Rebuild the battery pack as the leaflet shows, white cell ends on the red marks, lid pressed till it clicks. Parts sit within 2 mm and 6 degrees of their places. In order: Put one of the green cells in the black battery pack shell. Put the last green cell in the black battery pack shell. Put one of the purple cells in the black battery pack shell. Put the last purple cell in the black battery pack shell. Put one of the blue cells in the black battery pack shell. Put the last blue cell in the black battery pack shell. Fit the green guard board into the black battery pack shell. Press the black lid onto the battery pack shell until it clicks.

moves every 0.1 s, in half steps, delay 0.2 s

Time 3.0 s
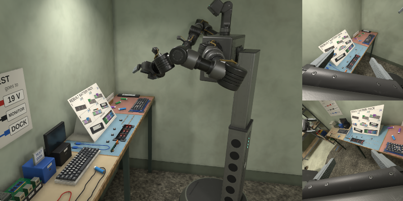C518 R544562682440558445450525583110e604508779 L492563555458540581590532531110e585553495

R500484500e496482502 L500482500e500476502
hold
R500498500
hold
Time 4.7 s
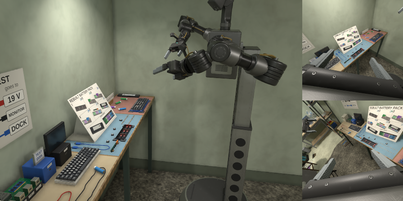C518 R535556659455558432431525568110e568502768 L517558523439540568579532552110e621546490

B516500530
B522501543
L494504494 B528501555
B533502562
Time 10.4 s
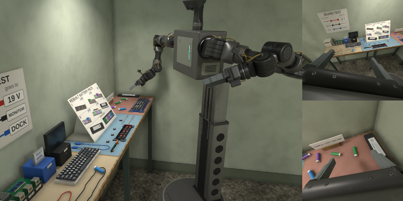C518 R457642777424562522528500596110e519540783 L555558481411540522536532588110e661546511

R456558515500500500460
R458556515500500500460
R466546513500502500466
R476534506
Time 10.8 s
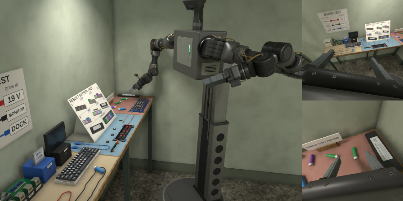C518 R450652780424561522528500596074e513548780 L555558481411540522536532588110e661546511

R486520504
R494508502
hold
hold
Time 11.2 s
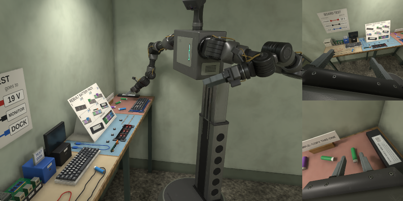C518 R445660782424561522528500596040e508555776 L555558481411540522536532588110e661546511

hold
R500500502
hold
hold
hold
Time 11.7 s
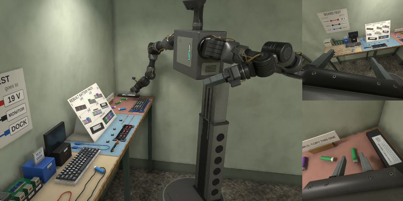C518 R444660782424561522529500596040e508555776 L555558481411540522536532588110e661546511

R488516502500498500500
R476532506500496500500
R470540509500496500500
R470540511500496500500
R476536508
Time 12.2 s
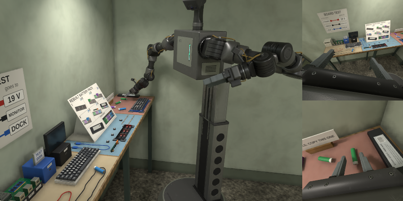C518 R441664783424561521527500596040e506558774 L555558481411540522536532588110e661546511

R482526506500498500500
R490512504
hold
R500500500
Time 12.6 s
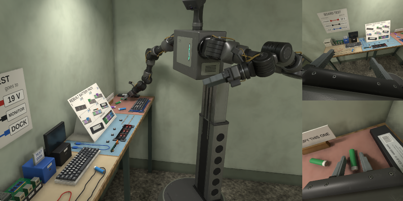C518 R436671785423561519525501597040e503566770 L555558481411540522536532588110e661546511

R500500500502500500460
hold
hold
hold
hold
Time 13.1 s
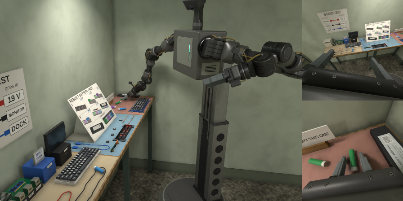C518 R436671785423561520525500597032e503567769 L555558481411540522536532588110e661546511

hold
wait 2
R502474496500498500500
R502450484500496500500
R505440450500486500500
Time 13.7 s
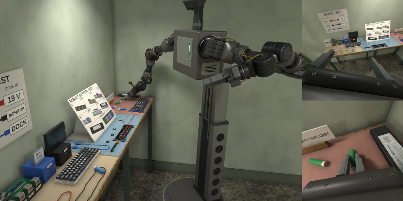C518 R436671785423561520524500597017e503567769 L555558481411540522536532588110e661546511

R508450410498476500500
R510468382498470500500
R509488368500466500500
R509500366500464500500
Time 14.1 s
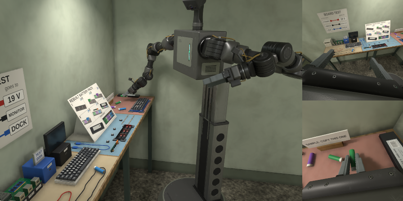C518 R438660771422562510513500599017e506557775 L555558481411540522536532588110e661546511

R511502366498464500500
R511500366498464500500e478518482
R513500366500464500500e472520479
R511500366500464500500e472522477
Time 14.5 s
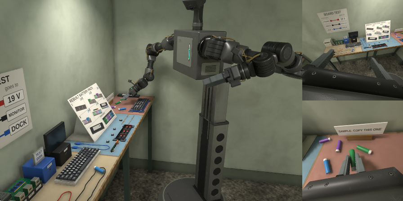C518 R440659743422562490487500599017e504558773 L554558481411540522536532588110e661546511

R511500366500464500500e472522475
R511500368500466500500e469522471
R511500366498466500500e465522467
R511500368498464500500e463524463
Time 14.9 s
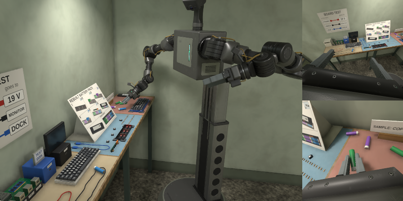C518 R442659714427562470462499592017e498562769 L555558481411540522536532588110e661546511

R511500368500464500500e459520459
R513498368500466500500e457522453
R511498368500466500500e455520447
R511500368500464500500e453518441
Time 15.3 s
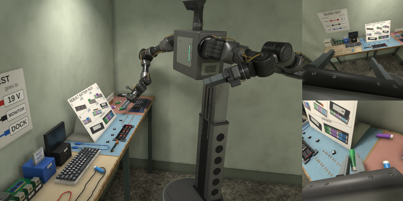C518 R445659685437562453440500580017e490567760 L555558481411540522536532588110e661546511

R511500370500466500500e451516435
R512500372500466498500e451514429
R511498370500466498500e450510423
R511498370500466500500e450508415
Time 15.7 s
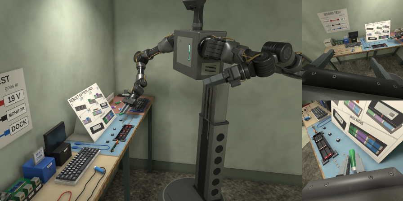C518 R448660657451562438421499562017e480572747 L555558481411540522536532588110e661546511

R513500370500466500500e452506407
R514500376500466500500e458504405
R512498382500468500500
R508502396500474500500
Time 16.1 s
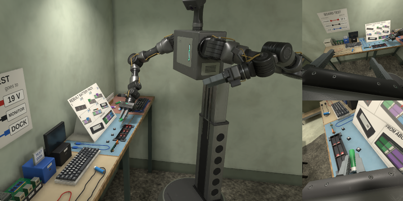C518 R450659632466561429410500543017e470574729 L555558481411540522536532588110e661546511

R508506416500478500500
R505512444500486500500
R503516470500492500500
R502512490
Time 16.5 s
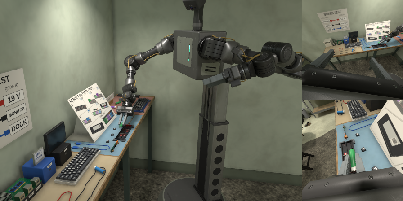C518 R452660608483561423402500522017e464576711 L555558480411540522536532588110e661546511

hold
hold
hold
hold
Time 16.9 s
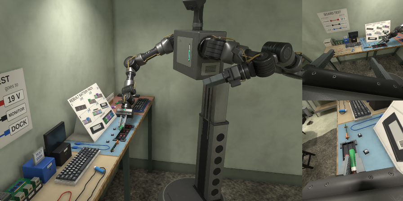C518 R452663606484562423402500520017e464577706 L555558481411540522536532588110e661546511

hold
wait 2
R500502476504498498500
R497506452510498498500
R497508436512498498500
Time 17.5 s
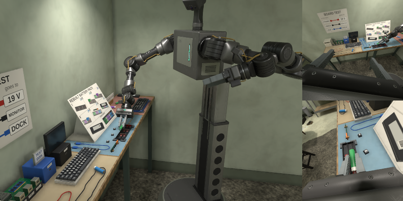C518 R452662606484562423402500520017e464577706 L555558480411540522536532588110e661546511

R497510436512498498500
R499514456510500500500
R500518478506500500500
R500520496
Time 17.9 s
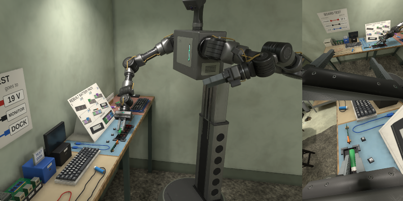C518 R451664594487567427402500518017e463577693 L555558480411540522536532588110e661546511

R498514500
R498508496
R498504488498500500500
R500502490490500502500
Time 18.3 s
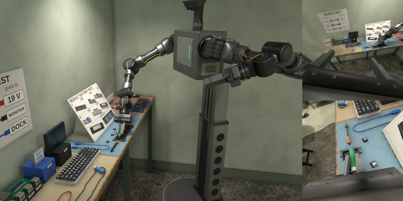C518 R451668591487569429402500518017e464579688 L555558481411540522536532588110e661546511

R500500498482500504500
R500498498484500502500
hold
hold
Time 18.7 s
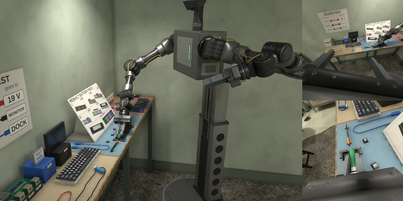C518 R451669590486566426402500518017e466582689 L555558480411540522536532588110e661546511

R500500498
R500500498500500502512
hold
hold
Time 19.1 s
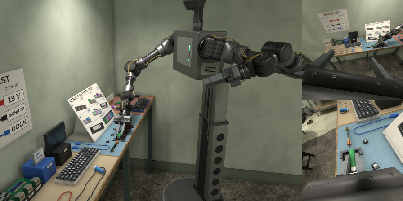C518 R451669590486562423402500518017e466583690 L555558481411540522536532588110e661546511

hold
R500498502
R500476510500502500500e488480512
R500454524500508500540e481466532
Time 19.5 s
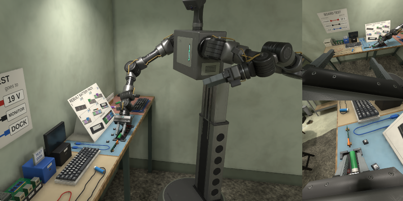C518 R451669589485562423402499518029e466583690 L555558481411540522536532588110e661546511

R501452562500520500540
R504466600500532498536
R502480624498540500500
R503494632498542500500
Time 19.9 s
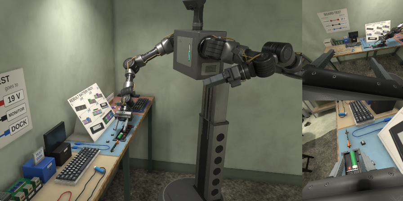C518 R451661595480562424403499525057e464578697 L555558480411540522536532588110e661546511

R503502636500544500500e538512603
R503502632500544500500e542510593
R503502634500544500500e548512589
R503502636500546500500e554514585
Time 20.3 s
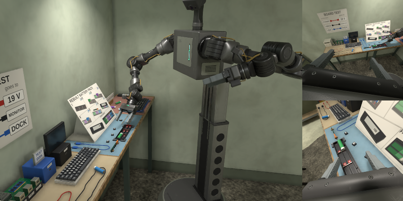C518 R452659623458562433415500553079e469579721 L555558481411540522536532588110e661546511

R503502638500546502500e558514577
R503502640500546502500e557512569
R503504640500546500500e553506561
R499504640500546500500e551502557
